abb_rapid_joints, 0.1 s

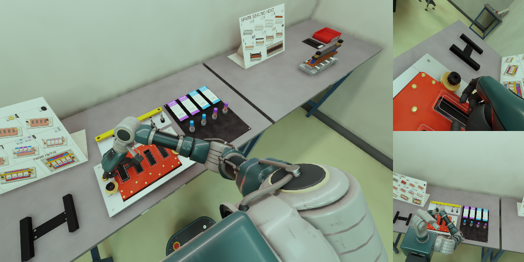R joints 34 11 -48 89 60 -77 -46, 450 118 923, -1 1 -100, -9 100 1, 20, tips 16 23 106, 17 71 108, 6 45 65, -10 42 57, -22 41 52. Torso joints 832. Base. Head -30 56. Camera 115 -37 1541, 48 -28 -83, -50 -87 0
MoveAbsJ [33.6,10.8,-48.2,88.8,59.5,-77.5,-46.1], vmax, fine, tool0;
g_MoveTo 19.6;
Set_thumb [16.2,23.1,106.4];
Set_index [17.0,70.9,108.0];
Set_middle [6.1,44.7,64.9];
Set_ring [-9.8,42.2,57.2];
Set_little [-21.6,41.0,52.4];
Set_torso [831.5];
Set_base [0.0,0.0,0.0];
Set_head [-29.9,56.1];

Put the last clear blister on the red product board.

MoveAbsJ [33.0,10.6,-48.6,87.4,59.2,-76.2,-47.3], vmax, fine, tool0;
g_MoveTo 4.7;
Set_thumb [17.1,26.3,105.9];
Set_index [17.3,67.6,107.1];
Set_ring [-9.9,42.4,56.9];
Set_little [-21.3,41.0,52.4];
Set_base [-0.2,0.2,0.0];
Set_head [-29.7,56.0];
